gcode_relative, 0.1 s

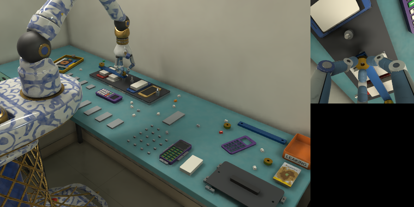R 544 54 870, 0 0 -100, -50 86 0, 20, tips 0 -18 145, 16 8 145, -15 9 145. Base. Camera -449 -952 1516, 67 54 -51, 63 -77 2

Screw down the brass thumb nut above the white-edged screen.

G91 G1 X-0.1 Y0.5 Z0.2 A0.0 B-0.1 C-12.4 S0.5
M100 (thumb) 0.0 -1.6 1.3
M100 (index) 0.6 0.1 1.0
M100 (middle) -0.8 1.1 1.5
